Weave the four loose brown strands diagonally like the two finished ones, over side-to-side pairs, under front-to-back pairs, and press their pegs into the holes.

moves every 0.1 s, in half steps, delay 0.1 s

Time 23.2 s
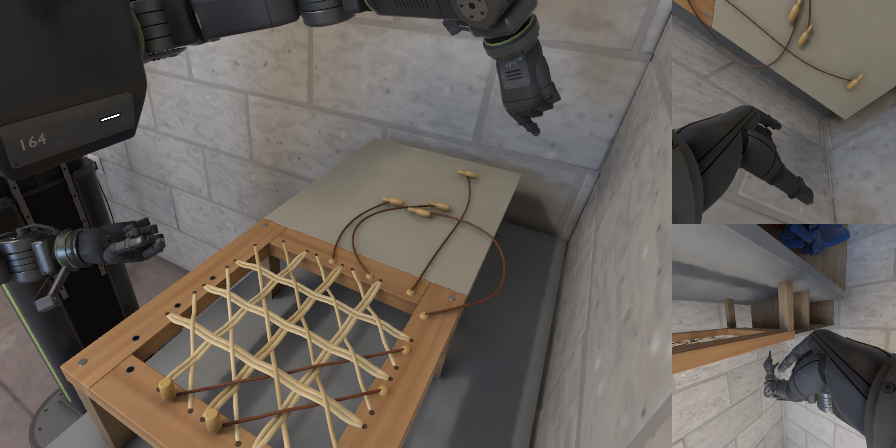C534 R435589367574445461565544562006t513526605i513553606m505537563r492534556l482533550e325591331 L575543403575532558498414550061t513511603i513410604m505464563r492466555l482468550e494514442

hold
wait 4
L496496501
hold
hold
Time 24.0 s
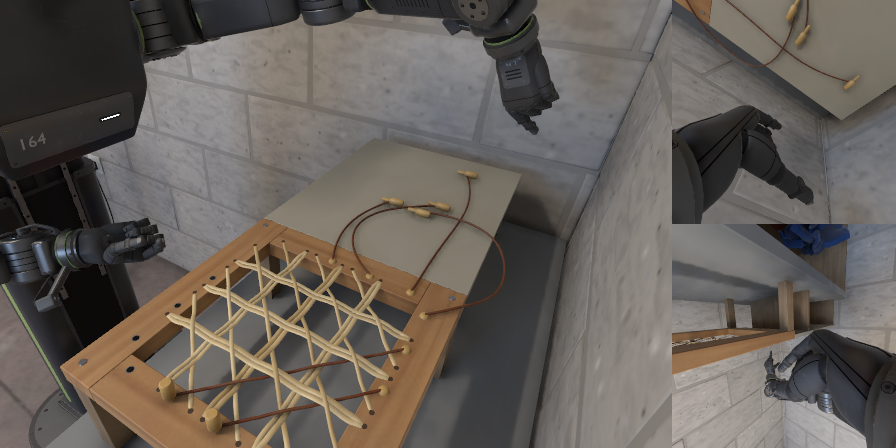C534 R435589367574445461565544562006t513526605i513553606m505537563r492534556l482533550e325591331 L575543404574532559497414550061t513511603i513410604m505464563r492466555l482468550e494514442

L496498501
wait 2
R511528502 L487496498492502512500t500499501i500502501e498490500
R521556502500502500500 L479496496482504524500t500493501i499507501e495484505
R531578502 L471510495473504531500t500488501i499512501e498488513
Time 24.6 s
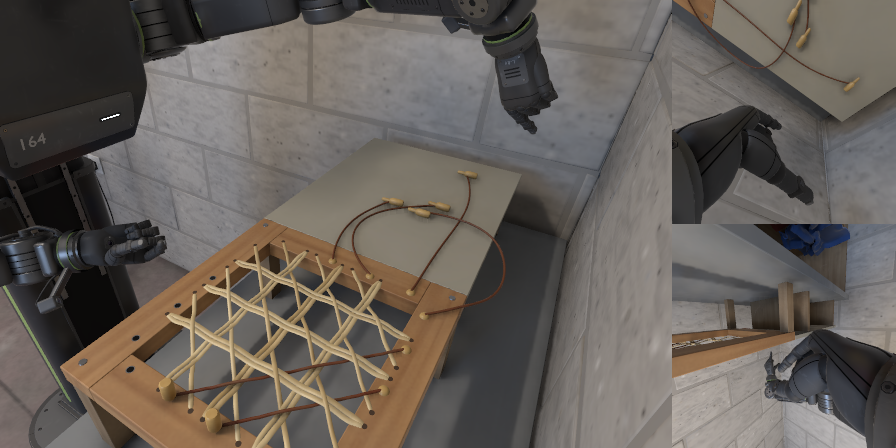C534 R436591367574445461565544562006t513526605i513553606m505537563r492534556l482533550e326591331 L574543404573535558500414552060t513510603i513412604m505464563r492466555l482468550e494513442

R535580502 L469530496470504536500t500488501i500511501e499496516
R543566492 L469546498470504536500i500512500e502504520
R554544484498500500500 L469552498468504536500t500496499i500513500e502508522
R573522474496502501500 L469556496468504536500t500496498i500512500e504512520
